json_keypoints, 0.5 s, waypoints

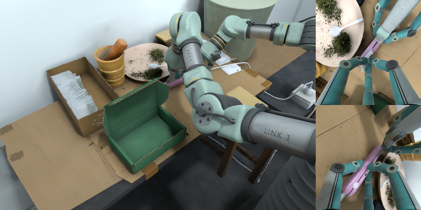R 673 -6 24, 15 78 -61, 91 13 40, 15, tips 0 -21 145, 6 2 139, -16 10 145. L 668 63 60, 26 -11 -96, -56 -83 -5, 2, tips 0 9 145, 8 -5 145, -7 -4 144. Base. Camera 179 539 619, 54 -43 -72, -64 -77 -2
{"right": {"points": [655.0, -99.9, 96.7, 657.5, -8.6, 16.9, 689.5, -4.1, 30.9], "thumb": [0.0, -21.4, 145.3], "index": [6.0, 2.4, 139.2], "middle": [-16.2, 9.6, 145.4]}, "left": {"points": [636.8, 76.6, 174.5, 662.3, 54.1, 59.0, 674.4, 72.0, 60.2], "thumb": [0.0, 8.9, 145.0], "index": [8.2, -4.6, 144.6], "middle": [-7.2, -4.0, 144.1]}, "base": [0.0, 0.0, 0.000]}

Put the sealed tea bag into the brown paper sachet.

{"right": {"points": [657.0, -98.8, 97.1, 657.9, -8.2, 16.4, 690.7, -3.2, 30.5], "thumb": [0.0, -22.6, 145.4], "index": [7.1, 2.5, 140.5], "middle": [-17.4, 10.2, 145.5]}, "left": {"points": [636.8, 76.7, 174.8, 662.8, 54.9, 59.3, 673.9, 71.5, 60.4], "thumb": [0.0, 7.1, 144.2], "index": [4.2, -2.6, 142.5], "middle": [-4.7, -3.1, 142.9]}, "base": [0.0, -0.1, 0.000]}
